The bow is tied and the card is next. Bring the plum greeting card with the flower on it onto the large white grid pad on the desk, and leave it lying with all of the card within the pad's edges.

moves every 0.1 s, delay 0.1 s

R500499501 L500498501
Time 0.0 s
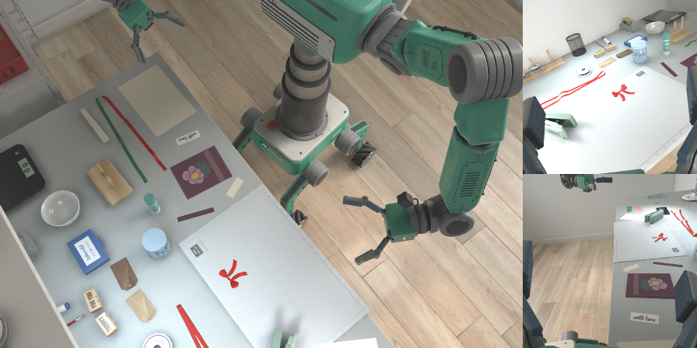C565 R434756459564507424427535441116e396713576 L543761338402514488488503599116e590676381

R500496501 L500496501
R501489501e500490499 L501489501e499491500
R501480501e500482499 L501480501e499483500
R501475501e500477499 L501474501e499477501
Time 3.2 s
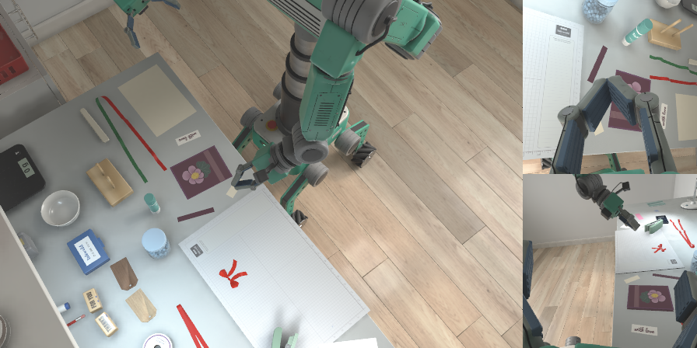C565 R433741459564507424427535441116e396699576 L477780377429569486433440543000e535660401

L473531531515493494500
L473532531515493494500
L474532531514493493500
L474531532514493494500
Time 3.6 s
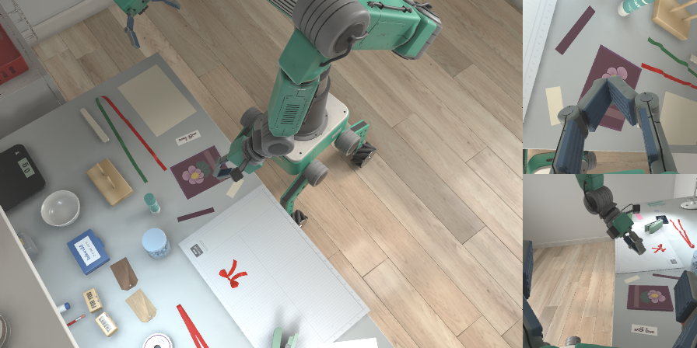C565 R433741459564507424427535441116e396698576 L466793388437577494424440524000e523670400

L475529531514493494500
L480524525512494495500e482524496
L487517517509496497500e485518500
L494508509e492510501
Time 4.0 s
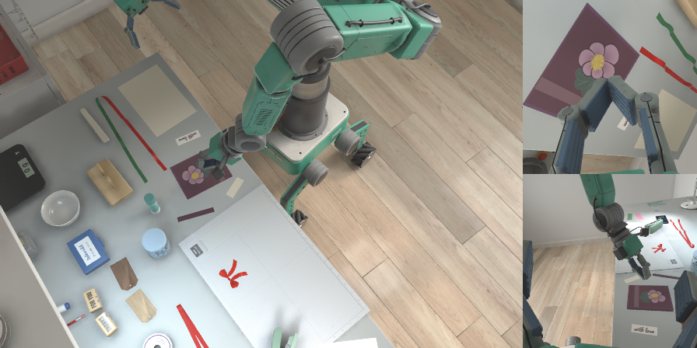C565 R433741459564507424427535441116e396698575 L456805400443582504418443506000e516679400

L499501503501499500500
hold
hold
hold
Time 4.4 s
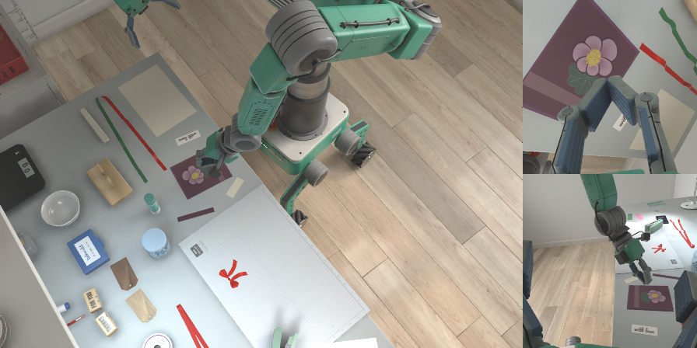C565 R433741459564507424427535441116e396698576 L456805400443582503418443505000e515680400

hold
L502498499
L503498499
hold
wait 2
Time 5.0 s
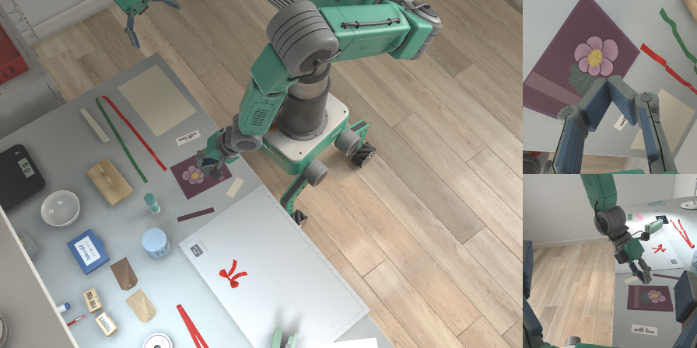C565 R433741459564507424427535441116e396698576 L456805400443582503418443505000e515680400

L498507501
L495517501
L494525501
L494527501
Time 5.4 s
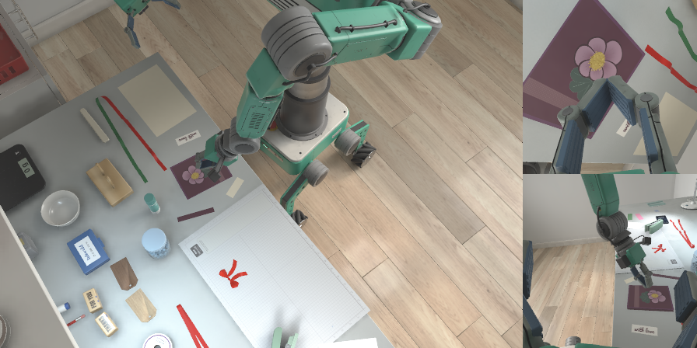C565 R433741459564507424427535441116e396698576 L454812400443582503418443505000e511686400

L496523501
L501516501
L508508505500500500500
L515502510
